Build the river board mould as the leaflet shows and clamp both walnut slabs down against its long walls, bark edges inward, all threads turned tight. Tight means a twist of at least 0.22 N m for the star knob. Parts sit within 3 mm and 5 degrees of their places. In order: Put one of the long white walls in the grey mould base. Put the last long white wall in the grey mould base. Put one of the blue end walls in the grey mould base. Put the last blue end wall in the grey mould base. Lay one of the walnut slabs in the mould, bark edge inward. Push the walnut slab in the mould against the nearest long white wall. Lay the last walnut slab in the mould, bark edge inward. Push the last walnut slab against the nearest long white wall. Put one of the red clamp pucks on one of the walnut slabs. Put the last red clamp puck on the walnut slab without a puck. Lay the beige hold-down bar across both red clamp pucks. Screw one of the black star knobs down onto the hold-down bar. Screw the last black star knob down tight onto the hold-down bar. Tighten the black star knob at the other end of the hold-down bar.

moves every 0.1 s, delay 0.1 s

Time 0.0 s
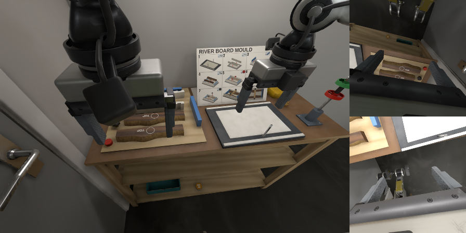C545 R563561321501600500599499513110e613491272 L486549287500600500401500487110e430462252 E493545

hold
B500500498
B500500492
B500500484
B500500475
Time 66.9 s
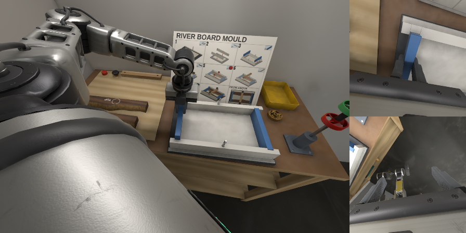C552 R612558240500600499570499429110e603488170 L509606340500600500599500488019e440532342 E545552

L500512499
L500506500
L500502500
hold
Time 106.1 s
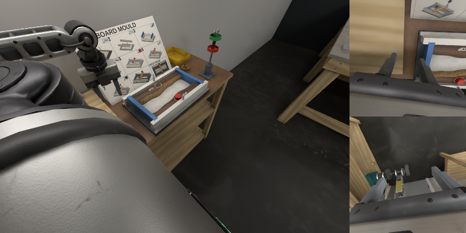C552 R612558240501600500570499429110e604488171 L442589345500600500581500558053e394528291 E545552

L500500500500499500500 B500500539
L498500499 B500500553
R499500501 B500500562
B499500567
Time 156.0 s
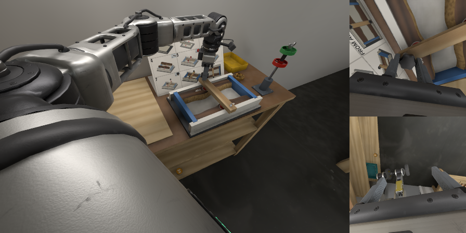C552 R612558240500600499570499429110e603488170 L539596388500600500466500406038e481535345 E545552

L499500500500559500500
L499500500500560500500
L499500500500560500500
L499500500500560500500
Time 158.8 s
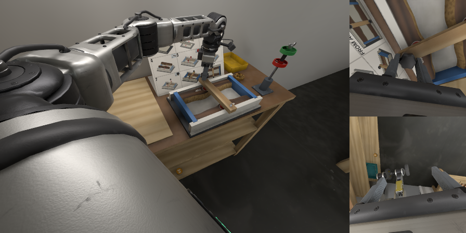C552 R612558240500600499570499429110e603488170 L539596388500600500473500404038e481535345 E545552

L500500500500552500500
L500501500500553500500
L500501499500553500500
L500501499500553500500
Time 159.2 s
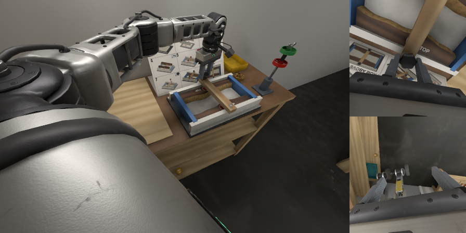C552 R612558240500600499570499429110e603488170 L539596388500600500414500448037e481535345 E545552

L500501499500554500500
L500501499500554500500
L500501499500553500500
L500501499500549500500
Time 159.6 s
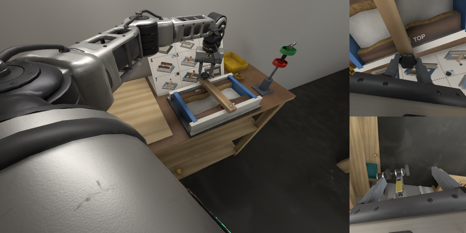C552 R612558240500600499570499429110e603488169 L539596388500600500403500525037e481535345 E545552

L499501499500532500500
hold
hold
hold
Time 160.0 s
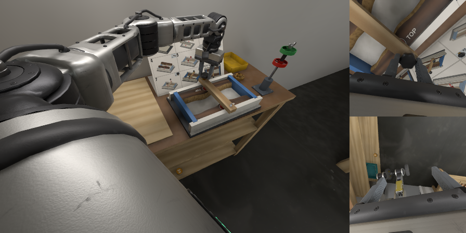C552 R612558240500600499570499429110e603488170 L539596388500600500419500559037e481535345 E545552

L500500500500500500500
hold
hold
hold
L500500500500500500513
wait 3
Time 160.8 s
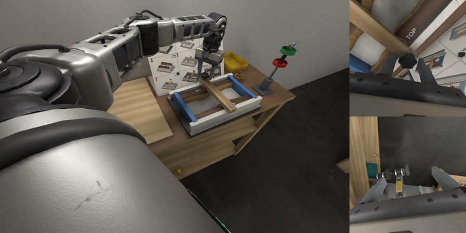C552 R612558240500600499570499429110e603488170 L539596388500600500420500559050e482535345 E545552

L499496499
L498489498500499500500
L491481495500497500500
L477478485500494500500
L463480475500489500500
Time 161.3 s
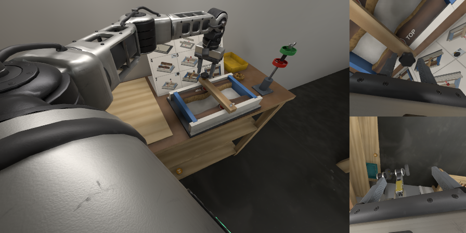C552 R612558240500600499570499429110e603488170 L536590386500600500418500557050e473532346 E545552

L452485468500482500500
L447492464499477500500
L445497462499474500500
L445499462499474500500
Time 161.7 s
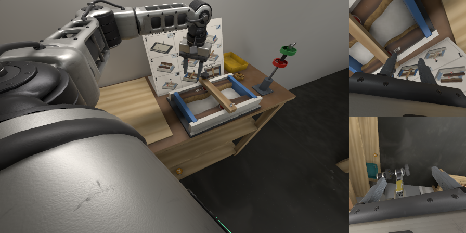C552 R612558240500600499570499429110e603488170 L519585374500600501407500537050e452531345 E545552

L445500462499474500500
L445501462499474500500
L445501463499473500500
L446500463499475500500
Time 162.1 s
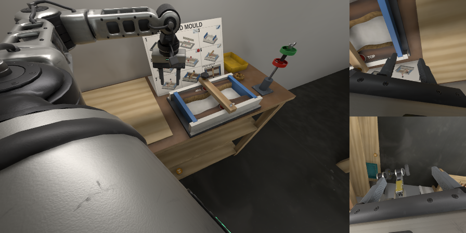C552 R612558240500600499570499429110e603488170 L495585358500600501400500499050e426529335 E545552

L447500464499480501500
L454501468499485501500e460491456
L467501477499492500500e474495465
L481500487499497500500e485497478
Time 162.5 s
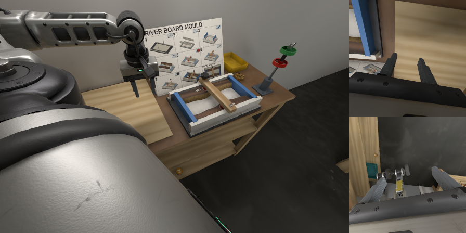C552 R612558240500600499570499429110e603488170 L472585342500600501405500467050e404524313 E545552

L492500494e494499491
hold
hold
hold
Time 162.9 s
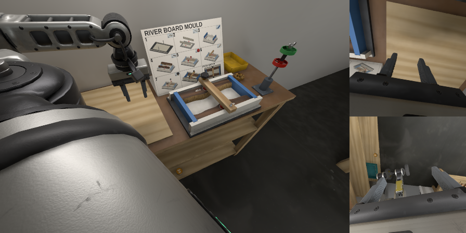C552 R612558240500600499570499429110e603488170 L468585339500600500406500466050e402523311 E545552

B500500494
B500500481
R500500499 B500500465
B500500450
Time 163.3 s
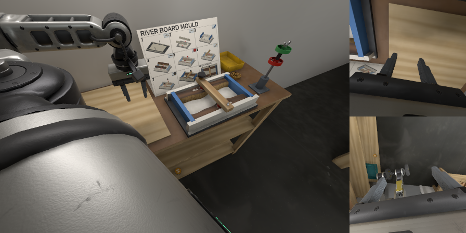C552 R612558239500600499570499429110e603488169 L469585339500600500406500466050e402524311 E545552

L501500500 B500500439
R501500499 B500500433
B500500430
B500500430
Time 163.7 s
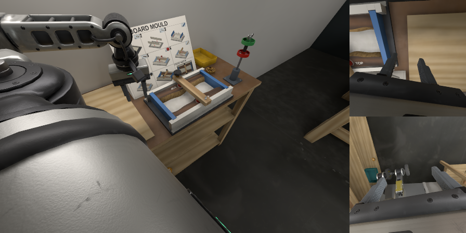C552 R612558239500600499570499429110e603488169 L469585339500600500406500466050e403524311 E545552

B500500434
B500500443
B500500455
R499500501 B500500469
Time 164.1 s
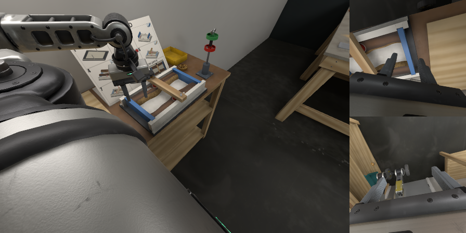C552 R612558239500600500570499429110e603488169 L469585339500600500406500466050e402524311 E545552

L499500500 B500500484
B504500496
R500500501 L499500500 B514500501
B527500501
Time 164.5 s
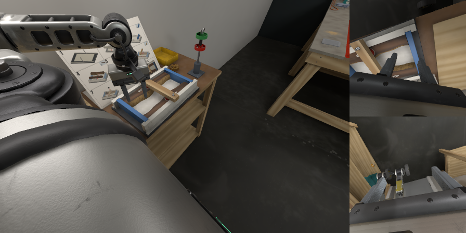C552 R612557239501600500570499429110e604488170 L469585339500600500406500466050e403524312 E545552

B539500501
B549500501
B557500500
B562500500
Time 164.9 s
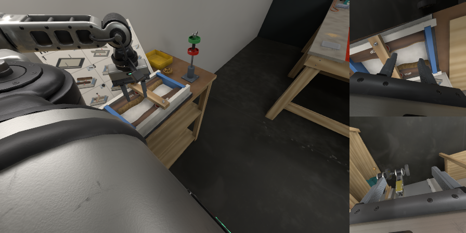C552 R612557240501600499570499429110e601488167 L469585339500600500406500466050e400524309 E545552

B564500500
B563500500
B560500500
B554500501
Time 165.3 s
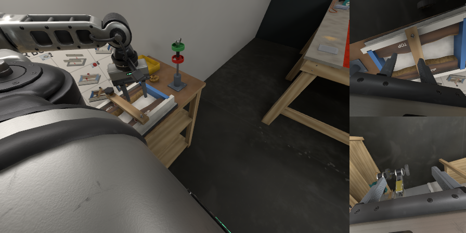C552 R612558240500600499570499429110e603488169 L468585339500600500406500466050e402523311 E545552

B545500501
B535500500
B523500500
B510500500
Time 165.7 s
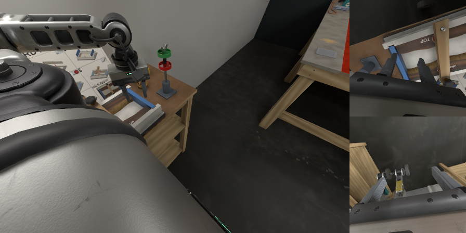C552 R612558240500600499570499429110e603488169 L468585339500600500406500466050e402523311 E545552

B502500504
B499500512
B499500522
B500500533
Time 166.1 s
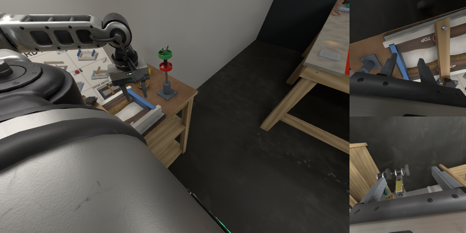C552 R612558240500600499570499429110e603488169 L468585339500600500406500466050e403524312 E545552

R499500501 L499500500 B501500542
B501500551
B500500558
B500500565
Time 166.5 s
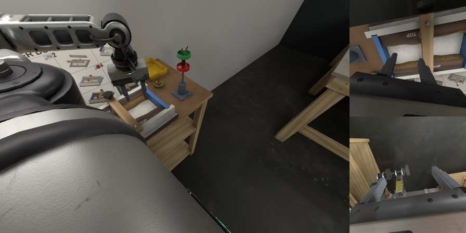C552 R612558240500600499570499429110e603488170 L468585339500600500406500466050e402523311 E545552

L499500500 B500500571
R500500501 B500500575
B500500578
B500500580
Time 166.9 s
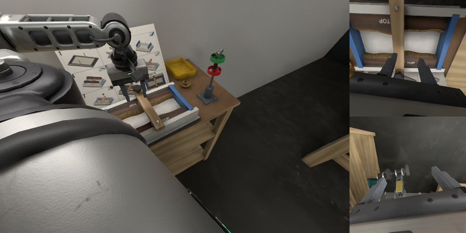C552 R612558240500600499570499429110e602488167 L468585339500600500406500466050e405523313 E545552

B500500580
B500500579
B500500577
B500500573
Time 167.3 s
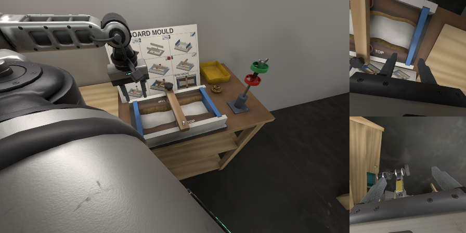C552 R612558240500600499570499429110e602488167 L468585339500600500406500466050e405523313 E545552

B500500568
B500500563
B500500556
B500500547
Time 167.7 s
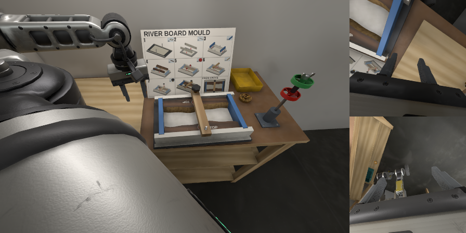C552 R612558240500600499570499429110e602488168 L468585339500600500406500466050e404523313 E545552

R501500499 B500500538
L501500500 B500500529
R500500499 B500500519
B500500508
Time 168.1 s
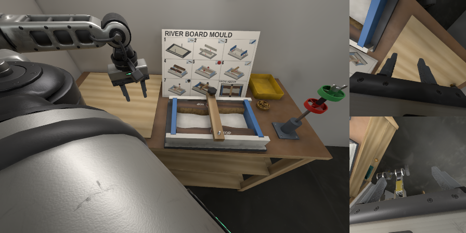C552 R612558240500600499570499429110e603488169 L468585339500600500406500466050e403523311 E545552

R500500499 L501500500
hold
hold
hold
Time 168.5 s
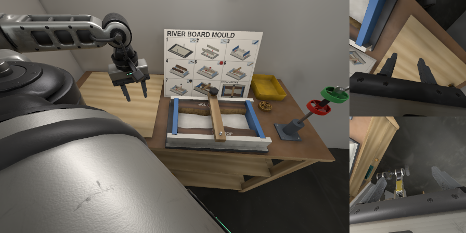C552 R612558240500600499570499429110e603488169 L468585339500600500406500466050e402523311 E545552

L491502502
L480505504500498500500
L463509507500493500500
L450513510500488500500
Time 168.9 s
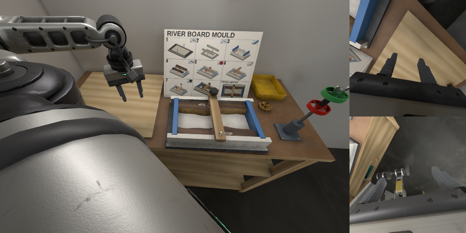C552 R612558240500600499570499429110e603488169 L460587341500600500407500462050e399522304 E545552

L441515511500483500500e486494462
L439515512500478500500e488497464
L438515513500476500500e492497471
L437515513500476500500e495500479
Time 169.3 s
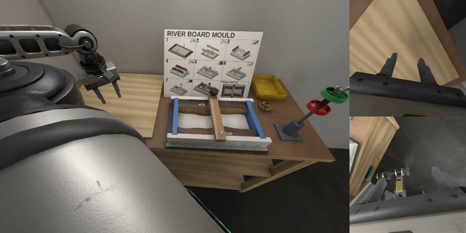C552 R612557240500600499570499429110e603488170 L437592346500600500420500440050e394520292 E545552

L437515513500476500500e497501486
L438516512500476500500e498503491
L438516512500475501500e499506497
L439515513500476501500e500508503
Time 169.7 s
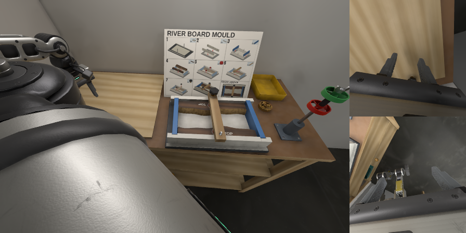C552 R612557240500600499570499429110e603488169 L407600351501600499451500413050e393521285 E545552

L441515513500481500500e501510508
L445514512501486500500e502510512
L459510509501492501500e502508511
L474506506500496501500e502506508
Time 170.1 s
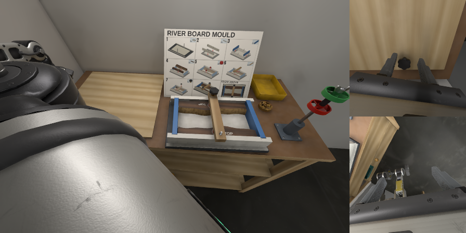C552 R612557240500600499570499429110e603488169 L384605356501600500472500404050e393525289 E545552

L488503503e501504505
hold
hold
hold
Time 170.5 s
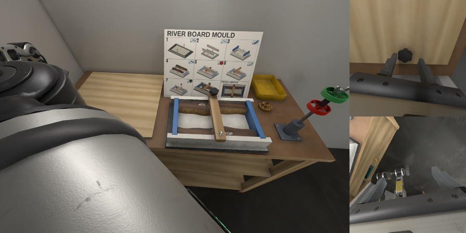C552 R612558240500600499570499429110e603488169 L381607357501600500473500404050e394527290 E545552

hold
hold
L500505504
L499511506
L500516505
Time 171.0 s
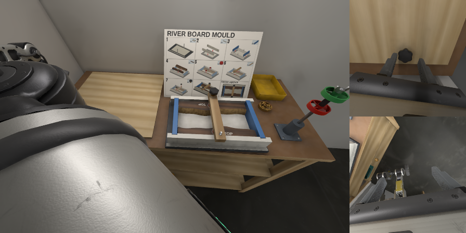C552 R612558240500600499570499429110e603488170 L380608357500600500473500404050e394527291 E545552

L500517501
L500511500
L500504500
hold
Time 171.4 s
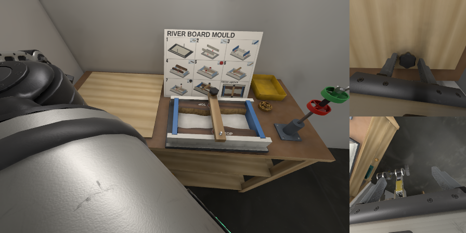C552 R612557240500600499570499429110e603488169 L380614358500600500473500404050e395529294 E545552

hold
L500500500500500500460
L500500500500500500460
L500500500500500500460
L500500500500500500490
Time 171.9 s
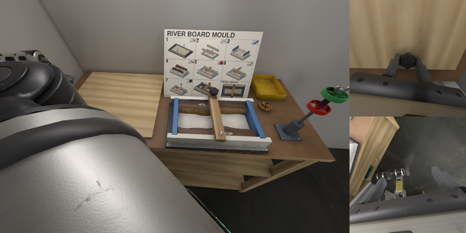C552 R612557240500600499570499429110e603488169 L380614358500600500473500404038e395529294 E545552

L504499498500500500490
L513497496500500500490
L526495492501498500500
L542492487500494500500e496490484
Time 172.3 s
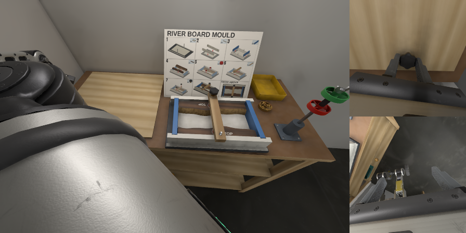C552 R612557240500600499570499429110e603488169 L383613358500600500473500404038e394528293 E545552

L553489484500488500500e496489483
L559488483500482500500e498486488
L560488482500476500500e499489493
L561488481499471499500e500493498
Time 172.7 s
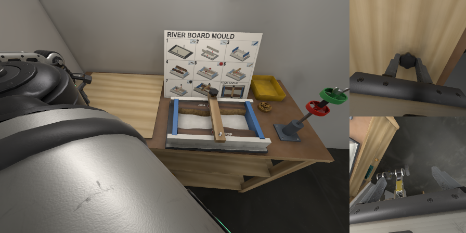C552 R612558240500600499570499429110e604488170 L404610351499600501489501401038e393523287 E545552

L561488481500468499500e501496503
L561489481500467500500e502499509
L561488482500467500500e503503515
L561488482499467499500e505505522
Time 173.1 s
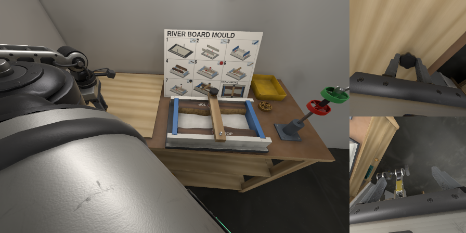C552 R612558240500600499570499429110e603488170 L430604343499600501534501406038e393521288 E545552

L561488482500466499500e508506529
L561488481500466500500e513510537
L561488481500466500500
L560489481499466499500
